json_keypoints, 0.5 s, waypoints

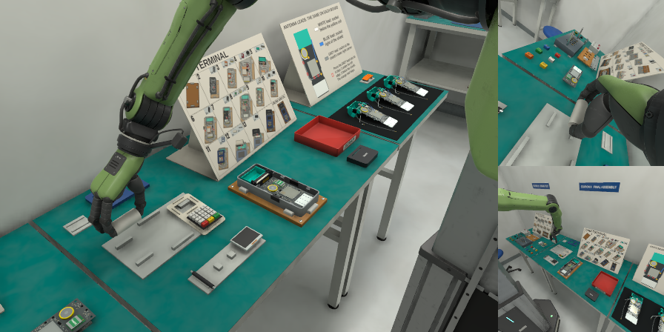R 272 -558 919, 1 -1 -100, 98 19 1, 52, tips 15 13 124, 24 80 125, 6 80 125, -10 43 56. Base. Camera 455 33 1443, -53 -63 -57, -76 65 0
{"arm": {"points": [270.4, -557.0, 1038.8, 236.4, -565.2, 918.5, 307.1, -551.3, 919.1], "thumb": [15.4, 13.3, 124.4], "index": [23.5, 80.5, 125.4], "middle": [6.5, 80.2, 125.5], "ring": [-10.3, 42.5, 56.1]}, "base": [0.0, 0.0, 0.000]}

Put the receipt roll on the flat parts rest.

{"arm": {"points": [269.3, -557.0, 1023.3, 242.7, -563.6, 903.0, 298.7, -552.6, 903.6], "thumb": [16.3, 30.7, 121.6], "index": [22.7, 71.2, 124.6], "middle": [6.3, 71.0, 123.2], "ring": [-10.3, 42.6, 56.0]}}
